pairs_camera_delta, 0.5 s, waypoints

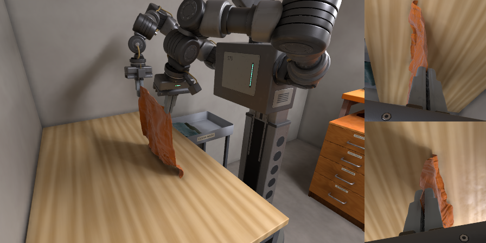R -191 -125 919, -1 94 35, 87 -16 46, 2. L -45 -41 665, -21 73 65, -88 16 -45, 2. Base. Camera 1320, 0 -92 -39

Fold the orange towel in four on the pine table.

R: position x=-37 y=+42 z=-4 rotation rx=-1.9 ry=-1.8 rz=+3.3 grip=-1 | L: position x=-37 y=+42 z=-4 rotation rx=-2.0 ry=-1.4 rz=+3.3 grip=-2 | base forward=+0 left=+0 turn_left=+0.0
